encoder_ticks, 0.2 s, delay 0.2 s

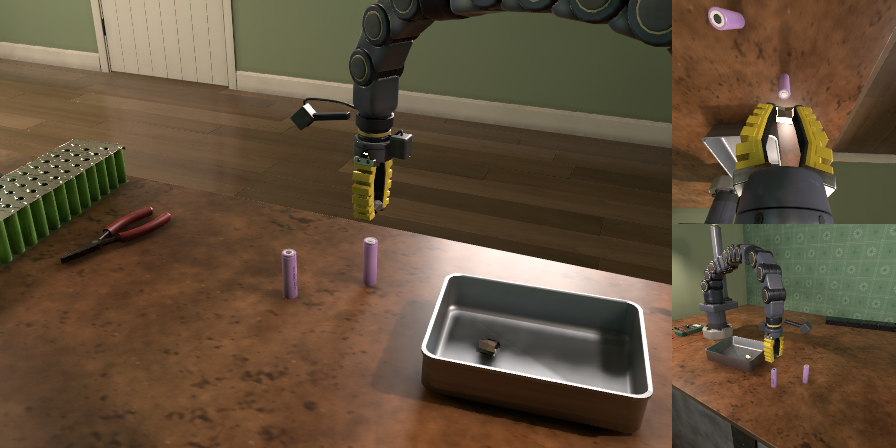R joints 4 25 13 6 -6 26 -26, 520 -217 120, 1 1 -100, -5 -100 -1, 20. Camera 237 513 486, 37 -81 -45, -91 -42 0
2090,2334,2201,2121,1977,2341,1757,20

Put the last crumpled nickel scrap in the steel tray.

2098,2280,2217,2203,1877,2282,1810,17
